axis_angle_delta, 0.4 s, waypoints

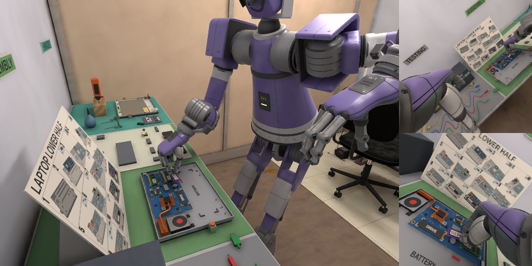R 421 -57 70, 2 4 -100, 96 -27 0, 0, tips 14 37 125, 17 52 126, 6 44 63, -10 42 56. L 324 381 317, 0 0 -100, -90 44 0, 96, tips 15 12 123, 21 -106 124, 4 -106 125, -13 -107 122. Base. Camera 750 538 528, -54 -72 -43, -80 60 -1

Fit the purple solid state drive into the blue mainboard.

right position: 1.4 7.1 -2.0; rotation: 0.96 -0.27 -0.08 1.0; thumb: 0.2 1.3 -0.4; index: 0.1 -1.3 -0.5; middle: 0.0 0.0 0.0; ring: 0.0 0.0 0.0
left position: 0.0 0.0 0.0
base: 0.0 0.0 0.0
